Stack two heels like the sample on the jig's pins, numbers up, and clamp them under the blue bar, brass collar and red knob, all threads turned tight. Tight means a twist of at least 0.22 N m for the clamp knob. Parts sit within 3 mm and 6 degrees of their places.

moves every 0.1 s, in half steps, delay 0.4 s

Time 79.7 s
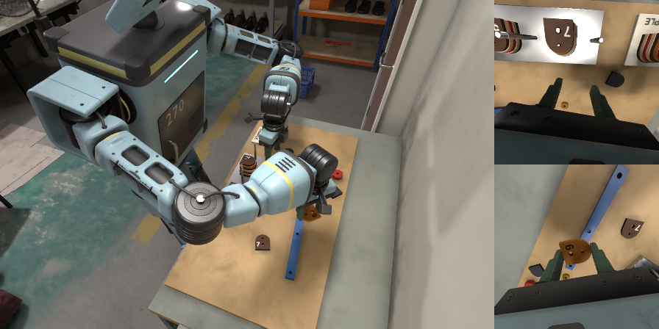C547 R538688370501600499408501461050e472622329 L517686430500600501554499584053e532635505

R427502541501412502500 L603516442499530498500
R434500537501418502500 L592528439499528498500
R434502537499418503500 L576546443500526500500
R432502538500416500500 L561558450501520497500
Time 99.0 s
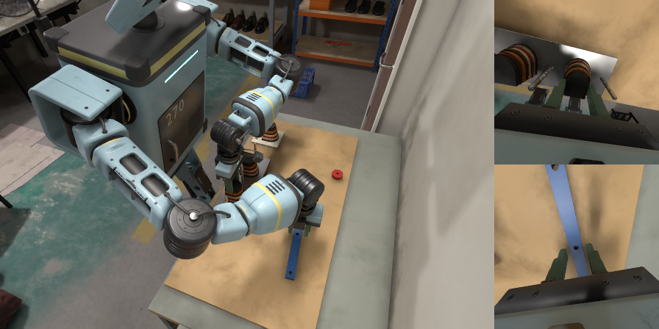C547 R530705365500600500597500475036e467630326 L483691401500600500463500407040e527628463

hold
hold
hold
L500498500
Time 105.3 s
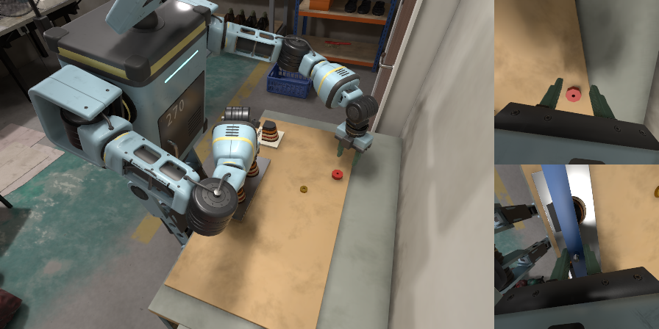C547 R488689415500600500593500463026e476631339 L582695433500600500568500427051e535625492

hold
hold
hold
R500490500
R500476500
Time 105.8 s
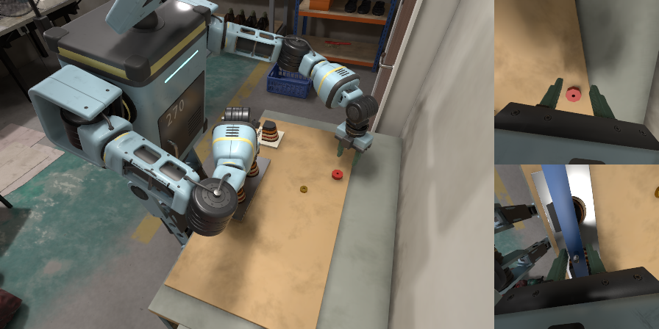C547 R488689415500600500593500463036e476631339 L582695433500600500568500427051e535625492

R504448500500504500500
R513426499500516500500 L500500500
R535428497500542500500
R561446493500570500500
R577472491500588500500
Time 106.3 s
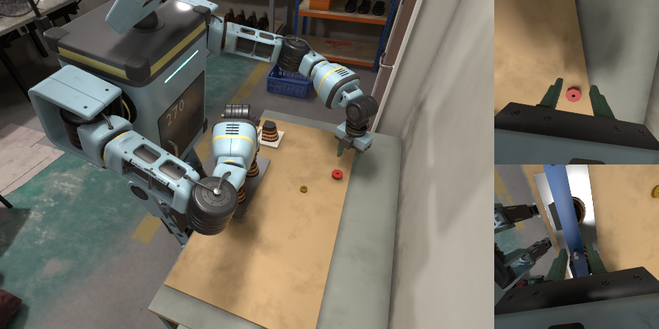C547 R488685415500600500593500463036e477630339 L582695433500600500568500427051e535625492

R585490491500598500500
R586504490500602500500
R588516489500602500500
R591540490499602498500
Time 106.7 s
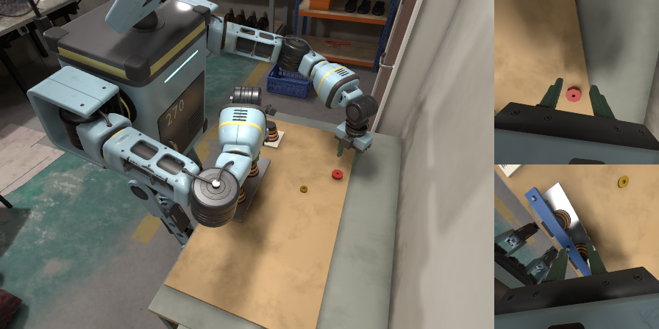C547 R498672414500600500572500431036e479623339 L582695433500600500568500427051e535625492

R589564491499602498500
R586582490499602498500
R584588490499598498500
R571588492501582497500
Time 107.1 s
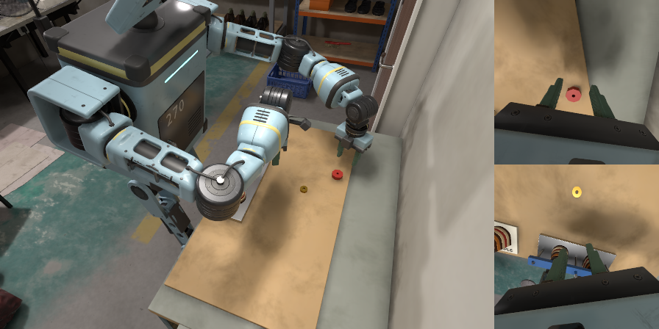C547 R517674412499600500505500400036e481625344 L582695433500600500568500427051e535625492

R553578496501560497500
R529556498499532498500
R511532499499510498500
R502514499
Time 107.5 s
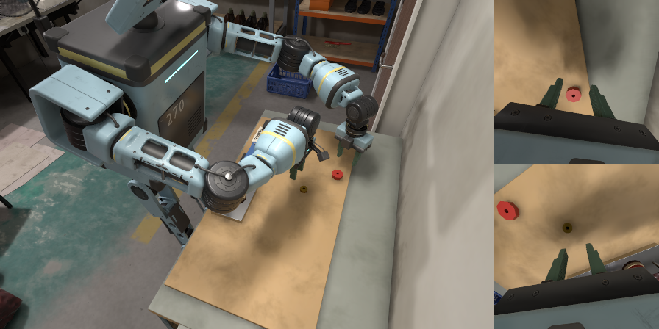C547 R535691410499600500436499423036e482632353 L582695433500600500568500427051e535625492

hold
hold
hold
hold
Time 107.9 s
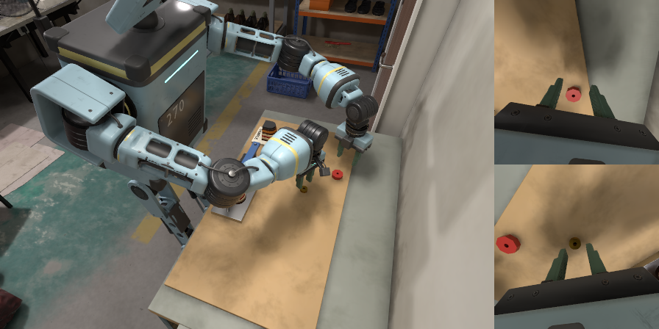C547 R541701409500600500422499438036e482637360 L582695433500600500568500427051e535625492

R501506502
R502512503
R504524503
R504532503502502499500
R502532503
R501526502500500500500
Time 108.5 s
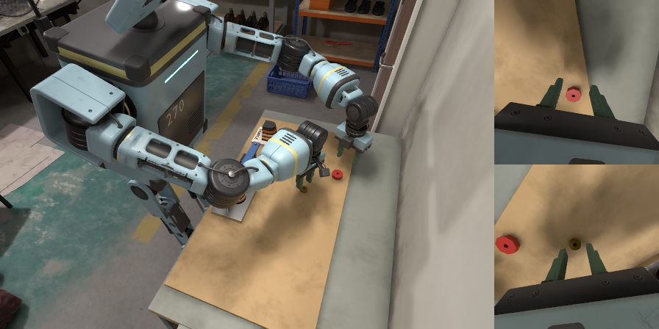C547 R541702409500600500422500438036e482638360 L582695433500600500568500427051e535625492

R500516500
R499508498500500500480
hold
hold
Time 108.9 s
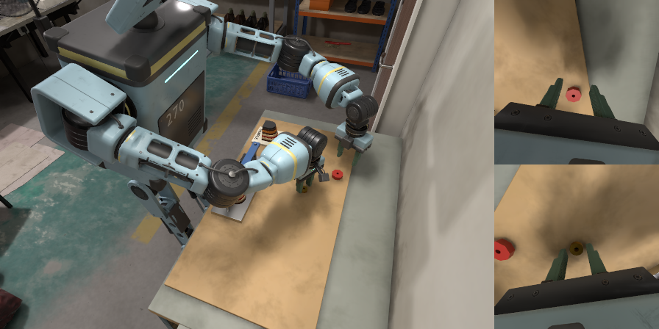C547 R541708410500600500421500438036e482640362 L582695433500600500568500427051e535625492

hold
R500498500
R500490500
R498478501
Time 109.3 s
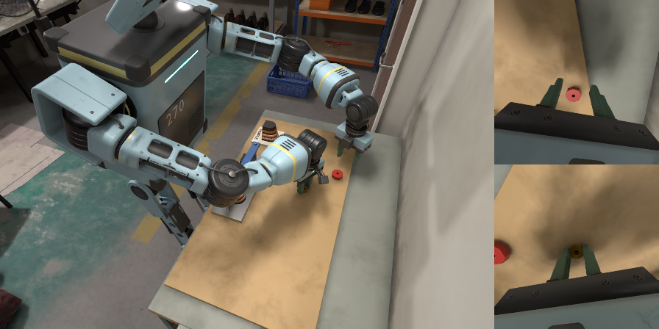C547 R541710410500600500421500438024e481641363 L582695432500600500568500427051e535625492

R489454501500496500500
R474430503500492500500
R444416506500484500500
R414414510498476501490
R393412510499470503500
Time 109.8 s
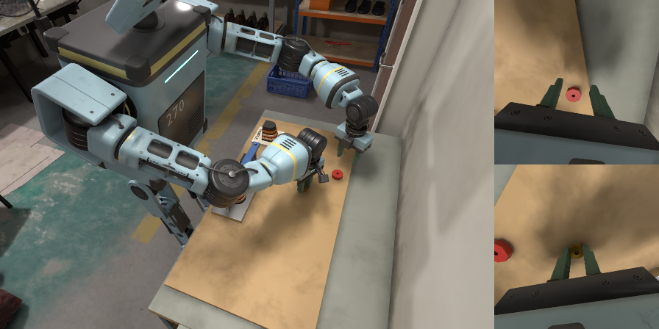C547 R541709410500600500421500438024e482640362 L582695433500600500568500427051e535625492

R382414511499466503500
R376432512499464503500
R375456515499464503500e490480466
R385478512499468503500e496470472
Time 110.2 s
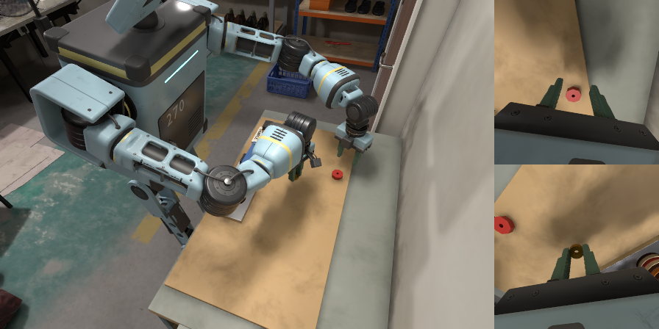C547 R530691411501600500429501430023e481635351 L583695433500600500568500427051e535625492

R397492510499472503500e497480483
R430504507501480502500
R464510504501488502500
R488514502
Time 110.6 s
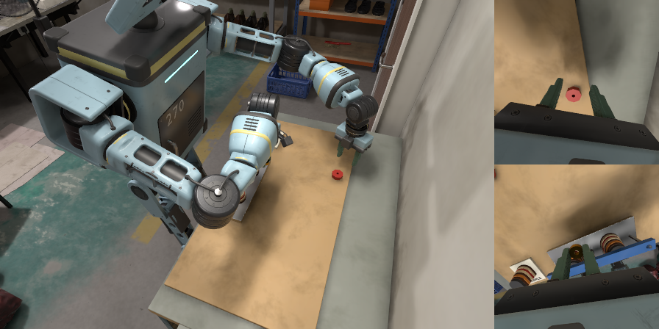C547 R507677413501600500446500416023e478631342 L582695433500600500568500427051e535625492

R497518502
hold
R500506500
hold
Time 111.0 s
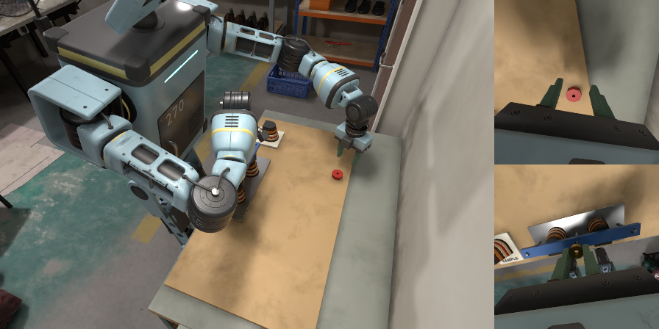C547 R489676415500600500463500407023e477629339 L582695432500600500568500427051e535625492

hold
hold
hold
R500502500
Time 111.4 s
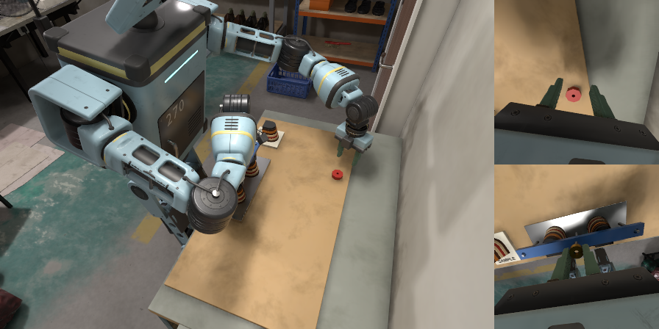C547 R488679416500600500463500407023e477630339 L582695433500600500568500427051e535625492

R501506502
R501508502498500501500
R500506500
R500506500
R500508500
R500510500
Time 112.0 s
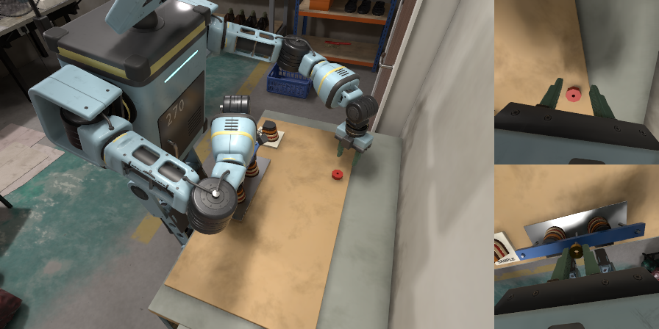C547 R488680416500600500463500407023e476631340 L582695433500600500568500427051e535625492

R500510500
R500510500
R500510500
R500510500
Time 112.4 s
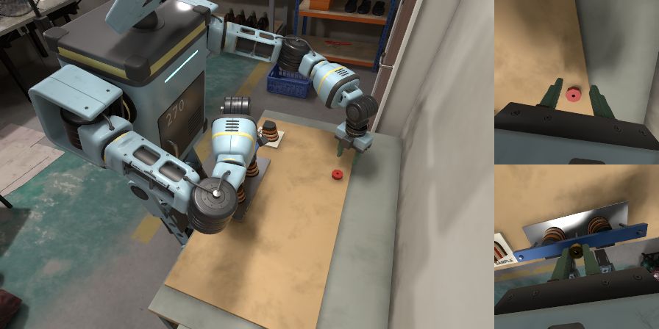C547 R488681416499600499463499407023e476632340 L582695433500600500568500427051e535625492

R500508500
R500508500
R500510500
R500510500
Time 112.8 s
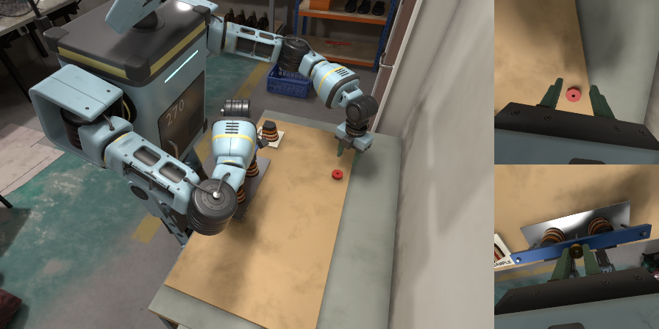C547 R488683416499600499463499407023e476633340 L582695433500600500568500427051e535625492

R500508500
hold
hold
R500502500500500500512
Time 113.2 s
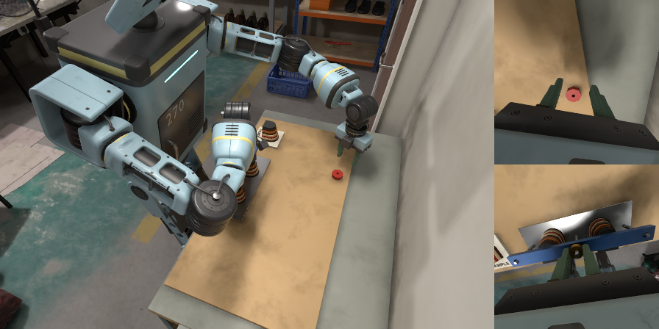C547 R488685416499600499463499407023e476634340 L582695433500600500568500427051e535625492

R500500500 L499500498500502500496
R500492500 L490500490500504500500
R501478497 L479500480500508500500
R502452483500506500500 L467502466500514500500
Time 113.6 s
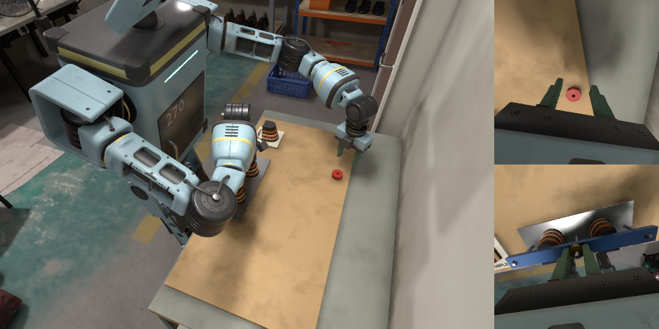C547 R488686416499600499463499407023e475634340 L582695433500600500568500427051e535625492

R505432460500514500500 L458506457500518500500
R511440425500524500500 L468512468500512500500
R514462394500536500500 L487516485500506500500
R515482377500542500500 L498512497
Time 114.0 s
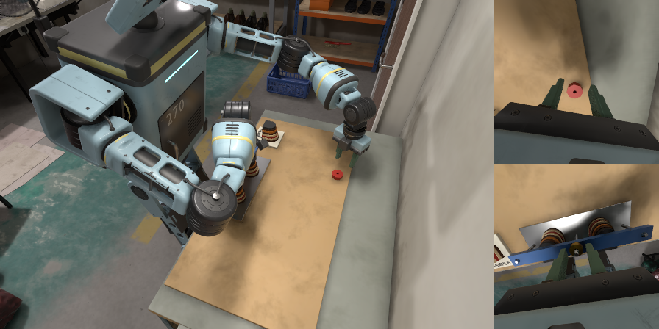C547 R488684415499600499463499407035e476633340 L580695430500600500566500424047e535625491

R517494371500544500500
R517502371500544500500
R517506371500544500500e411482431
R519522370500544500500e413486443
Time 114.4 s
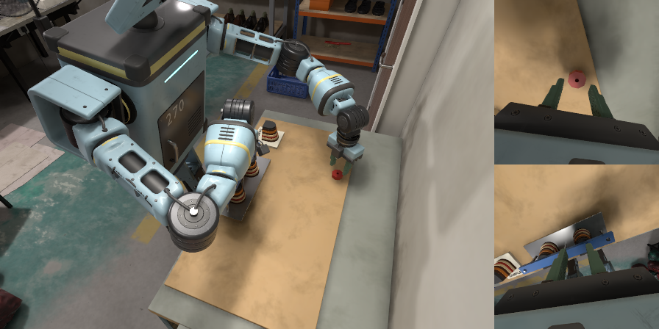C547 R491672397500600500444500417035e469627327 L574698424500600500558500419047e534627488

R518540373500542500500
R518562373500544500500
R518578377499542498500
R514584398499534498500
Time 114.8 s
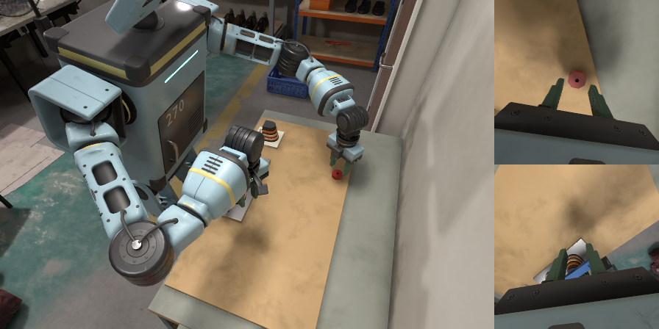C547 R494673369500600500420500440035e450623310 L574698424500600500558500419047e534627488

R511576425500526500500
R505554460498514501500
R502530487
R503512501499500498500
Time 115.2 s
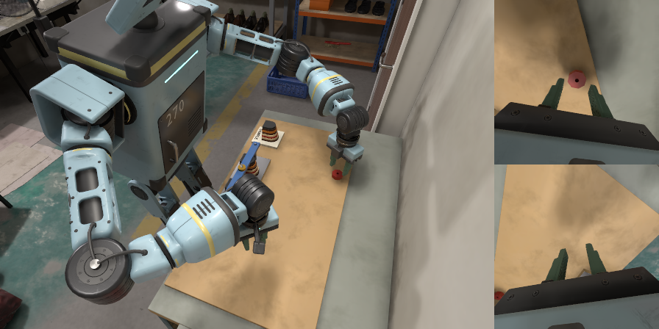C547 R498687342500600501405500468035e434625303 L574698424500600500558500419047e535627488

R501504502
hold
hold
L500508500
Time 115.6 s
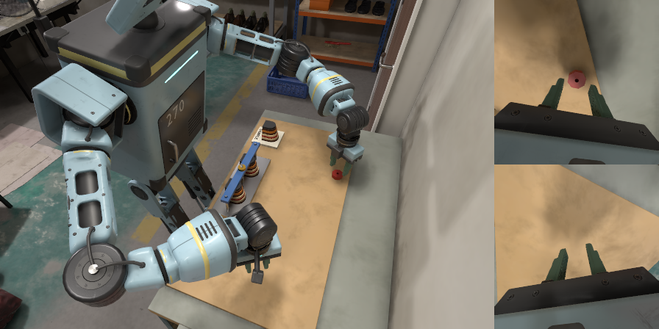C547 R499697335499600500403499476035e430628303 L574698424500600500558500419047e535627488

L500516500
L500526500
L500534500e495510487
L500536500e494510485
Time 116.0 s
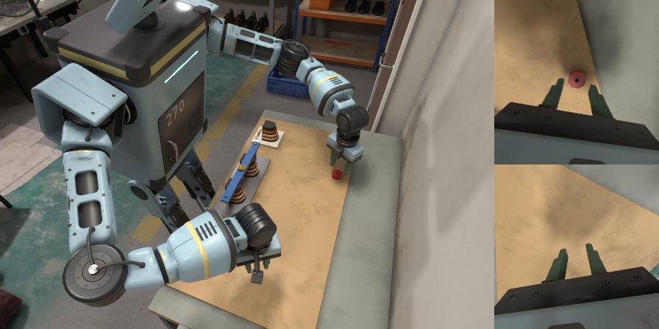C547 R499697335500600500403500476035e430629303 L574698424500600500558500419047e535627488

L503528501e496510489
L500518500
R500500500 L500508500500500500480
L500500500
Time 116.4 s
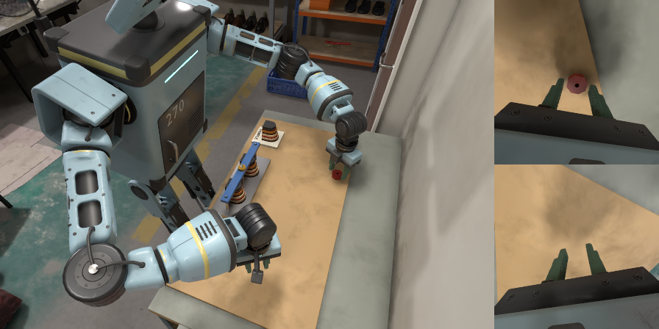C547 R499697335500600500403500476035e430629303 L574704424500600500558500419047e534629487

hold
hold
hold
L500492500
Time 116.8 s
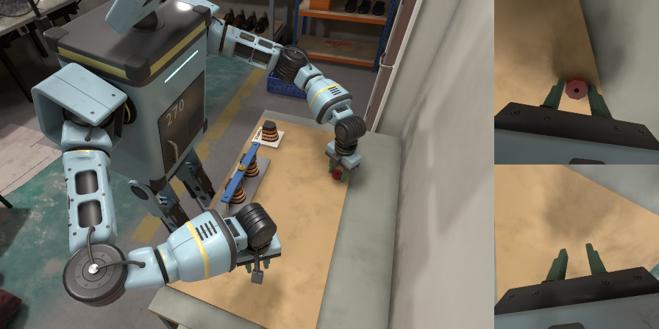C547 R499697335500600500403500476035e430629303 L575708424500600500558500419037e533631485

L498478501501498502500
L487450498500490500500
L470426496500478500500
L442416496500458500500
L418420493501442502500
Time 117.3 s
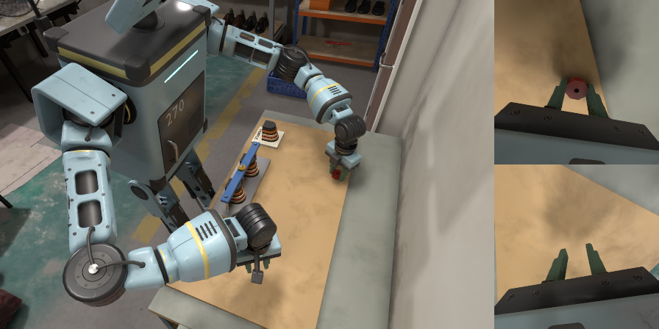C547 R499697335500600500403500476035e430629303 L574706424500600500558500419036e533631485

L406424491501432502500
L402428489501428502500
L397436489500426500500
L396456490500424500500
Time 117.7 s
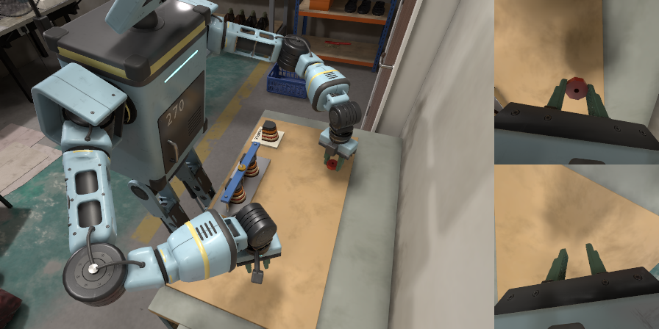C547 R499697335500600500403500476035e430628303 L565691423501600500576499434036e535625492

L396476490501422502500
L393490489499422503500
L392496487499422503500
L393498489501420502500
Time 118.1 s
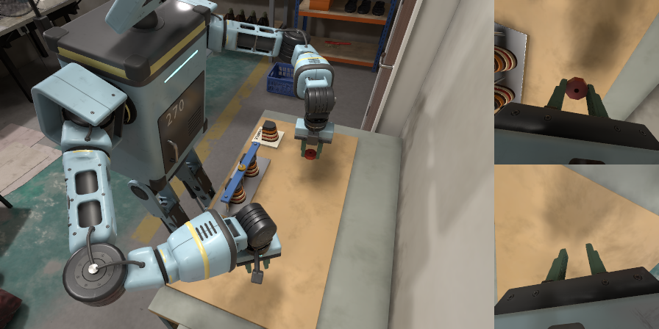C547 R499697335500600500403500476035e430629303 L544677421501600500598499482036e536621497

L393500489500420500500
L393500489500422500500e491524455
L395500488500422500500
L397500489501424502500
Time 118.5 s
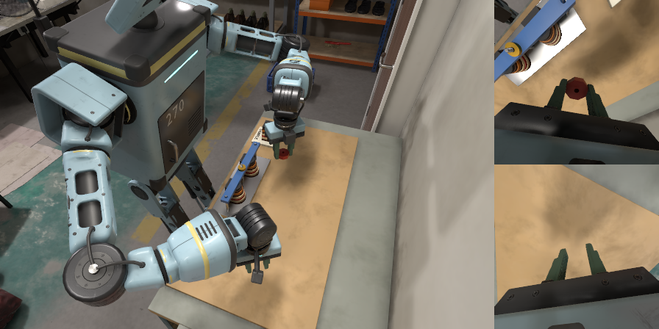C547 R499697335500600500403500476035e430629303 L521674418501600500592500539036e535625495

L424502492499442503500e484522459
L461506497500468500500e494502478
L486512499500488500500e501492493
L496518500e503492501
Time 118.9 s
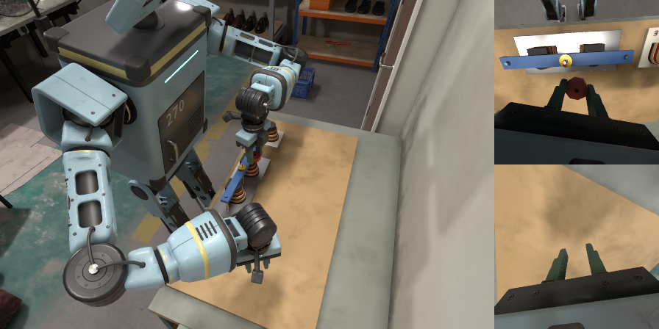C547 R499697335500600500403500476035e430629303 L501675416501600501562499579036e533630485

L500514500e502494503
hold
hold
hold
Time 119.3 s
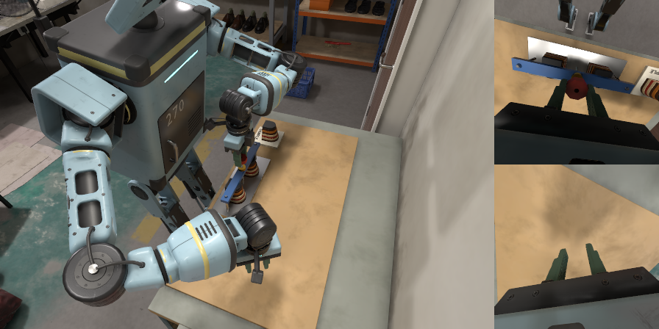C547 R499697335500600500403500476035e430629303 L490676415501600501537499593036e531632478

hold
L500500500
L500504500498498501500
L500506500
L501506502
L501508502
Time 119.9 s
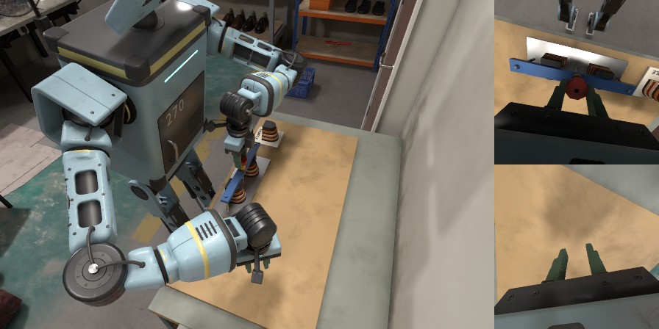C547 R499697335500600500403500476035e430628303 L490678415501600501537499593036e531632479

L500510500
L500510500
L500508500
L500508500
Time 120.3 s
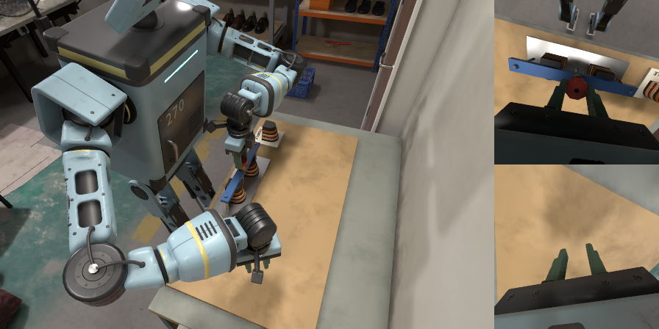C547 R499697335500600500403500476035e430628303 L490679415500600500536500593036e531632479

hold
hold
L500502500500548500500
L500502500500596500500
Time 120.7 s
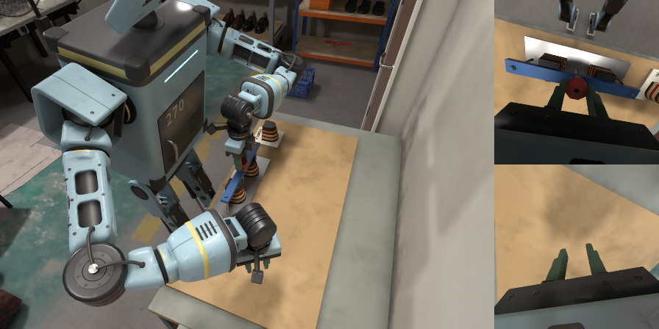C547 R499697335500600500403500476035e430628303 L490681415500600500536500593036e531634480

L500502500500614500500
L500502500500616500500
L500502500500616500500e510468494
L500502500499616498500
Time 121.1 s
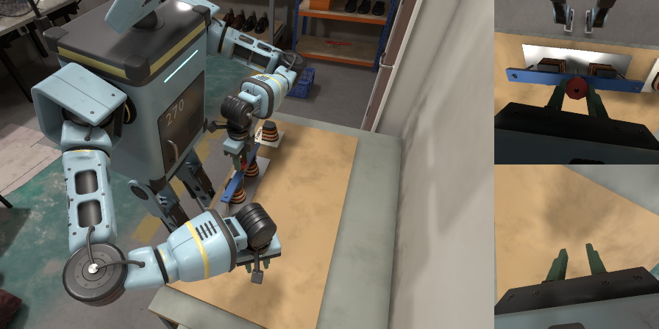C547 R499697335500600500403500476035e430628303 L490681415500600500549500587036e531633480

L500504500499616498500
L500504500500616500500
L500504500499616498500
L500504500499614498500
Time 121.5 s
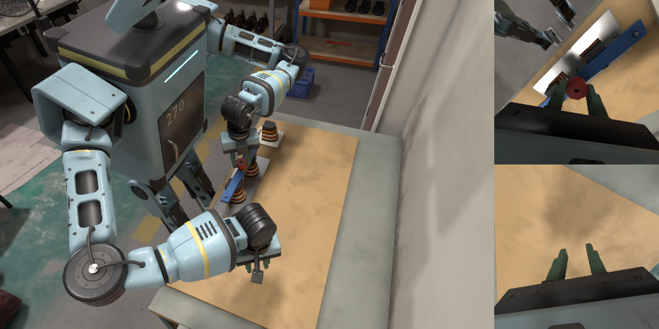C547 R499697335500600500403500476035e430629303 L490681415500600500598500521036e533627479

L500504500500614500500
L500504500500616500500e502472495
L498504501499616498500
L498504501500616500500
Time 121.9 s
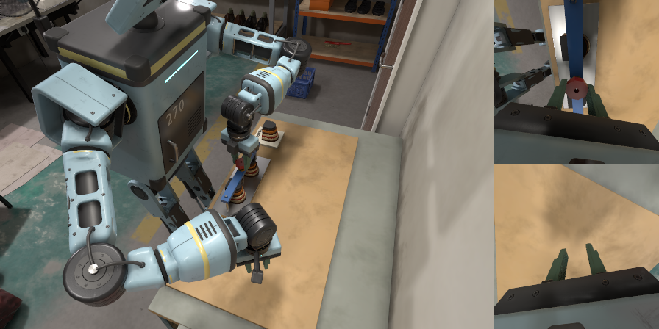C547 R499697335500600500403500476035e430629303 L490681415500600500573500431036e534621478

L498504501500616500500
L499504503498614501500
L499504503500616500500
L499504503500616500500
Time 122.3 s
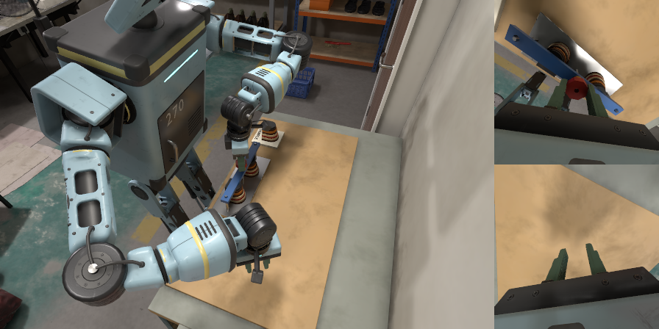C547 R499697335500600500403500476035e430628303 L490681415500600500495500400036e535616476

L499504503500616500500
L499504503500618500500e502478495
L499504503500616500500
L499504503500608500500
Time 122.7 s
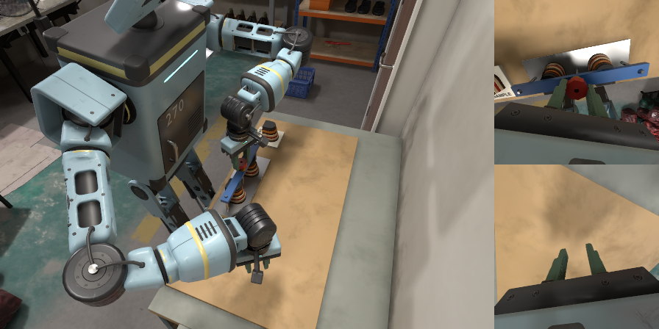C547 R499697335500600500403500476035e430628303 L490681415501600500422501438036e535612475

L499504503500568500500
hold
L499504503500504500500
hold
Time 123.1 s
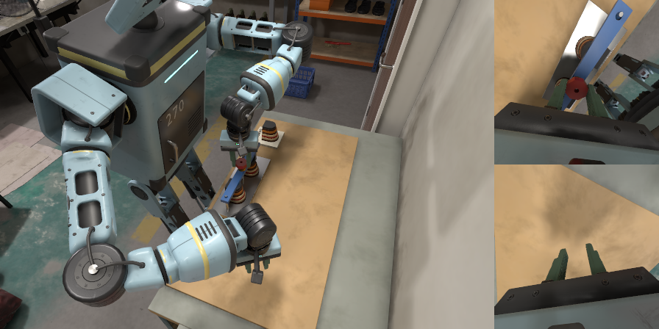C547 R499697335500600500403500476035e430629303 L490681415501600500402501518036e535607474

L500500500
hold
hold
hold
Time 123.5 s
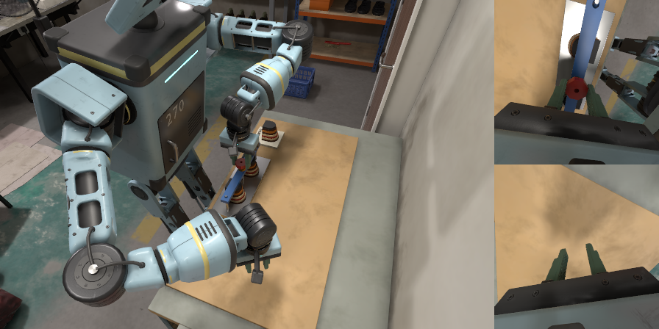C547 R499697335500600500403500476035e430629303 L490681415501600500408501538036e535606474

L500500500500500500510
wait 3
L500500500500496500500
L500502500500460500500
L499504503500412500500
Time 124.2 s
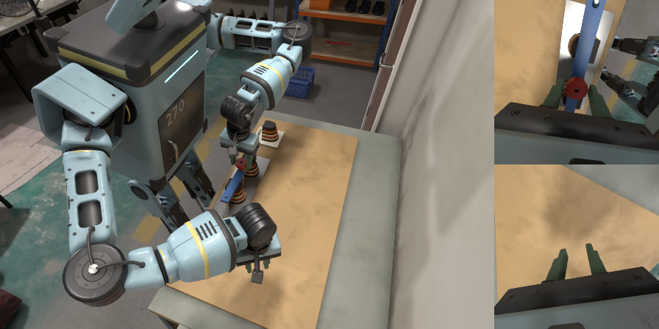C547 R499697335500600500403500476035e430629303 L490681415501600500408501538046e535606474

L499504503500388500500
L500502500498382501500
L502500499498380501500e501516506
L500500500500382500500
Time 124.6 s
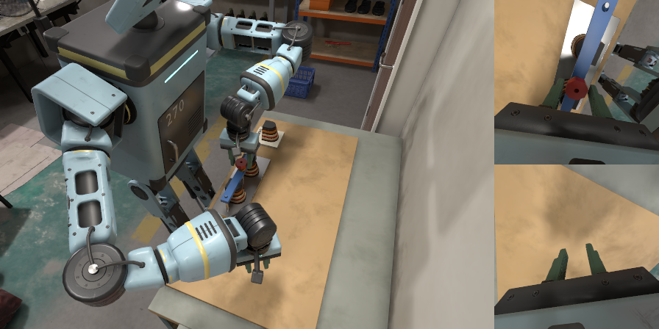C547 R499697335500600500403500476035e430629303 L490681415501600500402501518046e535607474

L500498500500380500500
L500498500500380500500
L500502500501380502500
L499502498500382500500
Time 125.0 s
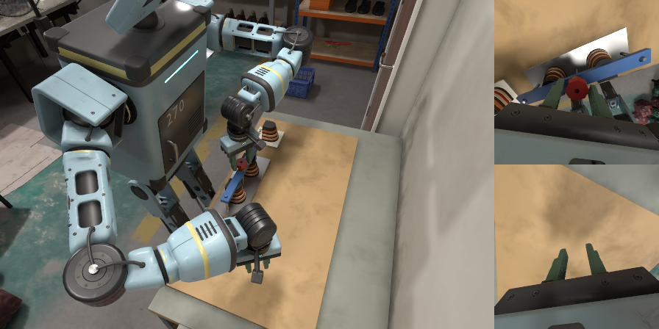C547 R499697335500600500403500476035e430629303 L490682415500600500423500436046e535611476

L500500500500380500500e497516502
L500498500500380500500
L500500500500380500500
L500502500500380500500
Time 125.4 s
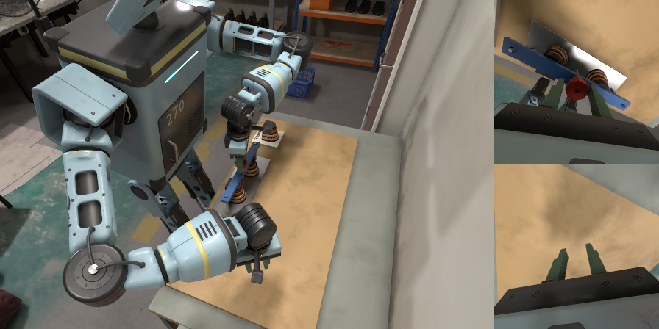C547 R499697335500600500403500476035e430629303 L490682415500600500501500400046e535616477

L500500500500382500500
L500500500500380500500
L500500500500382500500e496522505
L500500500498380501500
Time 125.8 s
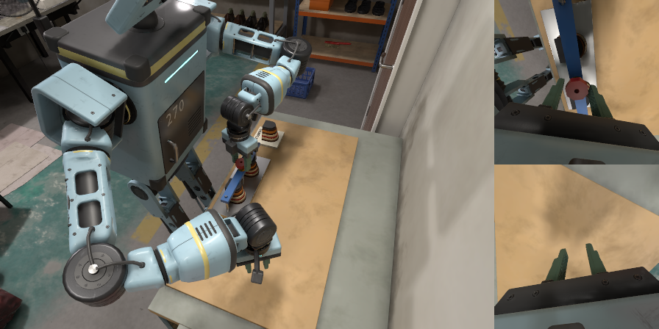C547 R499697335500600500403500476035e430629303 L490682415501600500578499438046e534621478

L500500500498380501500
L500500500501380502500
L500500500501380502500e490528503
L499500498500382500500
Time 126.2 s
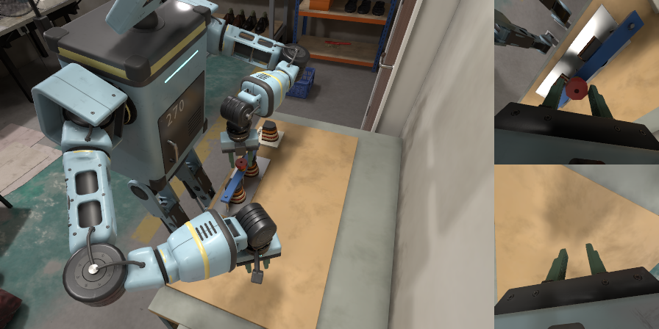C547 R499697335500600500403500476035e430629303 L490681415501600500598499521046e533627478

L500500500500380500500
L500502500500382500500
L502500499500406500500e490524503
L499500498500436500481
